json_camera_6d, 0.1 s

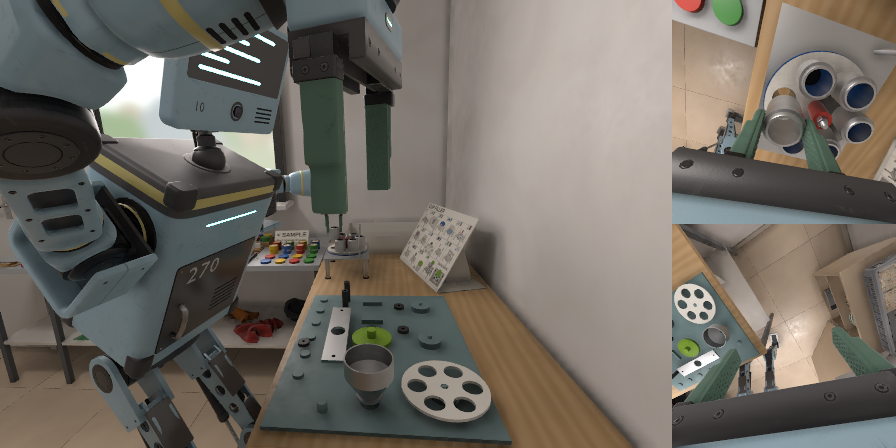R 18 -31 252, 5 98 21, -36 21 -91, 110. L -8 25 1466, 4 98 20, 100 -3 -3, 45. Base. Camera 517, -4 -98 -21
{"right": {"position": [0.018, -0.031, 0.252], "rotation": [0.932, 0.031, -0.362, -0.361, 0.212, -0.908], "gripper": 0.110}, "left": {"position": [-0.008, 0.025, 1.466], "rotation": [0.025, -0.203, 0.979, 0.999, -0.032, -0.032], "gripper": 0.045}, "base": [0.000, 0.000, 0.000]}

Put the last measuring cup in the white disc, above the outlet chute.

{"right": {"position": [0.018, -0.031, 0.252], "rotation": [0.931, 0.032, -0.362, -0.361, 0.211, -0.908], "gripper": 0.110}, "left": {"position": [-0.007, 0.052, 1.474], "rotation": [0.034, -0.208, 0.978, 0.999, -0.035, -0.042], "gripper": 0.035}, "base": [0.000, 0.000, 0.000]}
